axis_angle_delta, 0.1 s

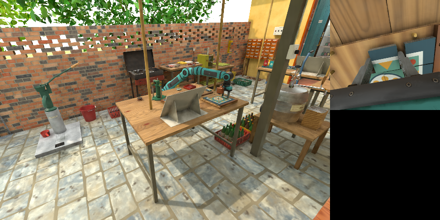R 136 -1008 41, 0 1 -100, -11 -99 0, 57. Base. Camera -1317 -1858 697, 52 72 -45, 79 -61 -5

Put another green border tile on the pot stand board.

position: -0.2 0.0 -0.5; gripper: 4.8
base: 0.0 0.0 0.0
